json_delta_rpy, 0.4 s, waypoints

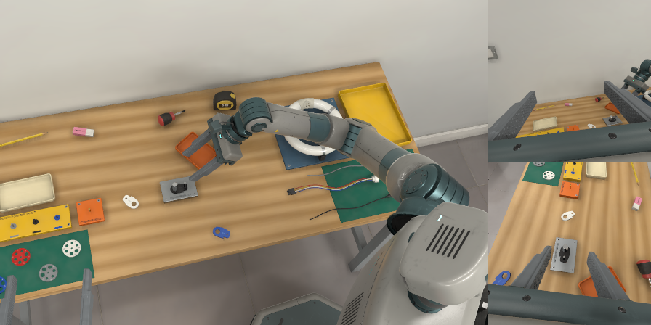R 623 -218 930, 45 41 -79, 66 -75 -1, 68. L 672 255 1233, 51 -85 -14, -85 -52 9, 128. Camera 321 379 2284, 12 -44 -89, -89 -44 10

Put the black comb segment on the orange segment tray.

{"right": {"position": {"x": 19.9, "y": 32.1, "z": -52.7}, "rotation": {"roll": -2.3, "pitch": 1.5, "yaw": 0.1}}, "left": {"position": {"x": -0.2, "y": 0.1, "z": 0.1}, "rotation": {"roll": 0.0, "pitch": -0.1, "yaw": 0.0}}}
